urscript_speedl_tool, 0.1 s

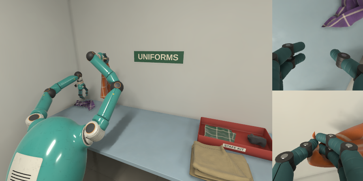R -263 148 1326, 28 21 94, -7 98 -20, 0, tips 0 -7 147, 12 5 148, -12 4 148. L -549 532 1457, 9 98 15, 35 -17 92, 45, tips 0 32 145, 12 -30 147, -12 -30 147. Base. Camera 735, -1 32 95, 100 3 0

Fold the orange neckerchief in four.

speedl(in_tool([0.000, 0.000, 0.000, 0.00, 0.00, 0.00]), a=5) # right
rq_move(255) # right
set_thumb([0.000, 0.000, 0.000]) # right
set_index([0.000, 0.000, 0.000]) # right
set_middle([0.000, 0.000, 0.000]) # right
speedl(in_tool([0.000, 0.000, 0.000, 0.00, 0.00, 0.00]), a=5) # left
rq_move(164) # left
set_thumb([0.000, 0.000, 0.000]) # left
set_index([0.000, 0.000, 0.000]) # left
set_middle([0.000, 0.000, 0.000]) # left
set_base([-0.016, -0.159, -0.10])
